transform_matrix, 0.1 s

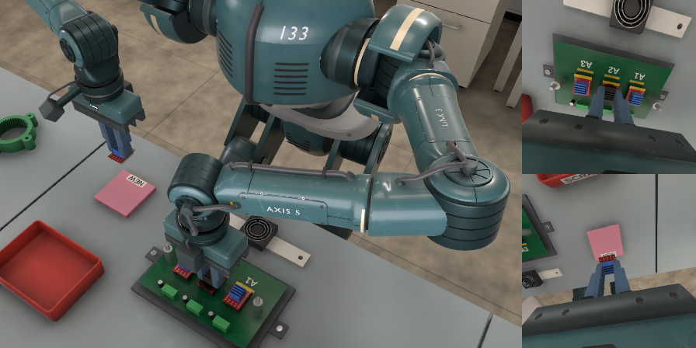R 339 -146 107, 0 0 -100, 0 -100 0, 17. L 430 108 49, 0 0 -100, 1 100 0, 17. Base. Camera 730 391 733, -56 -36 -75, -54 84 0
right matrix: 1.000 -0.002 0.005 0.339 -0.002 -1.000 0.004 -0.146 0.005 -0.004 -1.000 0.107; gripper: 0.017
left matrix: -1.000 0.007 -0.001 0.430 0.007 1.000 -0.002 0.108 0.001 -0.002 -1.000 0.049; gripper: 0.017
base: 0.000 0.000 0.000

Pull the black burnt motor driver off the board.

right matrix: 1.000 -0.002 0.006 0.339 -0.002 -1.000 0.004 -0.145 0.006 -0.004 -1.000 0.107; gripper: 0.001
left matrix: -1.000 0.008 0.004 0.430 0.008 1.000 -0.001 0.108 -0.004 -0.001 -1.000 0.066; gripper: 0.000
